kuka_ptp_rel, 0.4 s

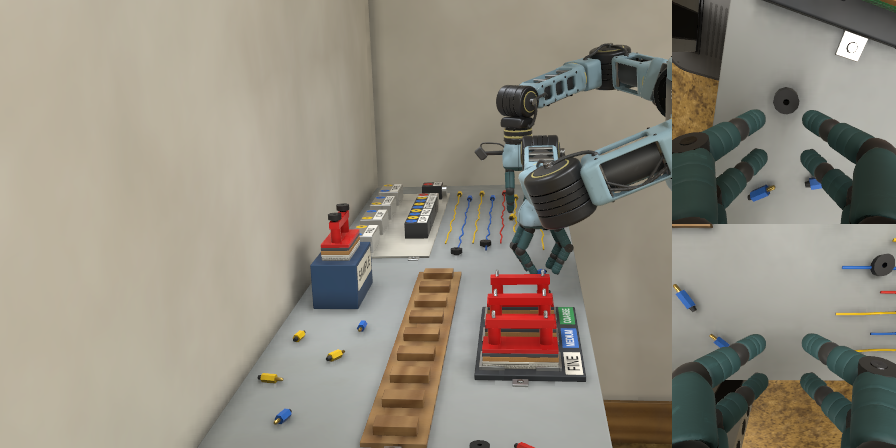R joints 108 71 -113 125 -89 82 -39, 391 -270 131, 0 0 -100, 1 -100 0, 27, tips 19 -22 131, 19 22 131, -19 22 131, -19 -21 132. L joints 68 11 -86 103 -111 94 107, 351 -46 60, 0 0 -100, 96 28 0, 28, tips 19 22 131, 19 -22 131, -19 -22 131, -19 22 131. Torso joints 741. Base. Camera 393 1740 596, 19 -95 -24, -98 -18 -6

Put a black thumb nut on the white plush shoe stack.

R: GRIP(27.2)
L: PTP_REL {A1 -2.37, A2 -0.17, A3 -2.74, A4 -2.80, A5 -2.98, A6 -3.50, A7 -1.49}
L: GRIP(34.3)
L: SET_thumb({thumb_x 0.0, thumb_y 4.5, thumb_z 0.1})
L: SET_index({index_x 0.0, index_y -3.6, index_z 0.1})
L: SET_middle({middle_x 0.0, middle_y -2.9, middle_z 0.0})
L: SET_ring({ring_x 0.0, ring_y 2.9, ring_z 0.0})
